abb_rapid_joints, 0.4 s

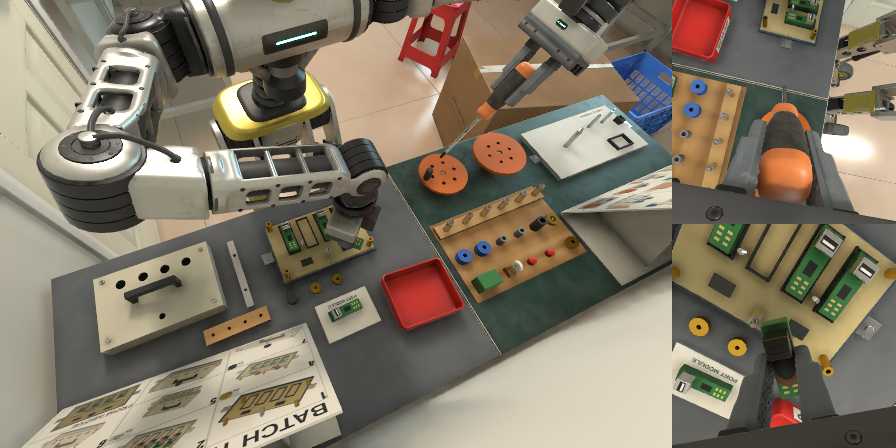R joints 103 21 -107 106 -81 75 42, 384 -38 890, -1 -1 -100, -65 76 0, 19. L joints 96 75 -66 108 127 -100 -51, 350 271 1086, -4 -49 -87, -100 8 0, 29. Torso joints 359. Base. Camera 606 -212 1451, -40 26 -88, 48 88 5
T_ROB_R: MoveAbsJ [102.9,21.0,-107.0,106.2,-81.0,75.5,42.0], vmax, fine, tool0;
T_ROB_R: g_MoveTo 18.8;
T_ROB_L: MoveAbsJ [95.9,75.4,-66.0,107.8,127.1,-100.3,-50.5], vmax, fine, tool0;
T_ROB_L: g_MoveTo 28.8;
Set_torso [358.9];
Set_base [0.0,0.0,0.0];

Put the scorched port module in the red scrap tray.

T_ROB_R: MoveAbsJ [97.5,7.9,-103.9,78.3,-80.0,79.1,-20.6], vmax, fine, tool0;
T_ROB_R: g_MoveTo 0.0;
T_ROB_L: MoveAbsJ [96.0,75.3,-65.9,107.7,127.2,-100.4,-50.5], vmax, fine, tool0;
T_ROB_L: g_MoveTo 1.3;
Set_torso [358.0];
Set_base [-0.1,0.0,0.0];
